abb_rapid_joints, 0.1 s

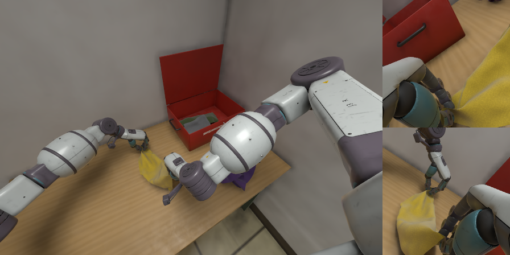R joints 95 34 -127 139 9 -78 110, 436 -9 949, 17 6 -98, 94 29 18, 0, tips 21 52 151, 31 69 154, 6 66 153. L joints 53 39 -57 81 84 -57 -48, 699 159 837, 1 -1 -100, -31 95 -1, 0, tips 23 -51 152, 31 -69 154, 6 -64 152. Torso joints 563. Base. Head -12 45. Camera 114 -17 1546, 69 -15 -71, -21 -98 0
T_ROB_R: MoveAbsJ [95.2,34.4,-127.4,138.9,8.6,-78.3,110.2], vmax, fine, tool0;
T_ROB_R: g_MoveTo 0.0;
T_ROB_R: Set_thumb [21.4,52.4,151.0];
T_ROB_R: Set_index [31.0,68.7,153.7];
T_ROB_R: Set_middle [5.9,66.4,152.5];
T_ROB_L: MoveAbsJ [52.8,39.2,-57.0,80.9,84.1,-57.3,-48.3], vmax, fine, tool0;
T_ROB_L: g_MoveTo 0.0;
T_ROB_L: Set_thumb [23.4,-50.7,151.7];
T_ROB_L: Set_index [31.4,-69.3,154.3];
T_ROB_L: Set_middle [5.6,-63.5,151.8];
Set_torso [563.3];
Set_base [0.0,0.0,0.0];
Set_head [-12.1,45.0];

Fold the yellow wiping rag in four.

T_ROB_R: MoveAbsJ [95.1,34.4,-127.4,138.8,8.6,-78.3,110.2], vmax, fine, tool0;
T_ROB_R: Set_thumb [24.2,74.0,141.9];
T_ROB_R: Set_index [29.4,52.0,146.6];
T_ROB_R: Set_middle [6.3,61.1,150.1];
T_ROB_L: MoveAbsJ [53.3,39.8,-56.7,82.2,84.0,-58.2,-47.1], vmax, fine, tool0;
T_ROB_L: Set_thumb [24.4,-73.9,141.4];
T_ROB_L: Set_index [29.5,-52.0,146.9];
T_ROB_L: Set_middle [6.0,-59.7,149.8];
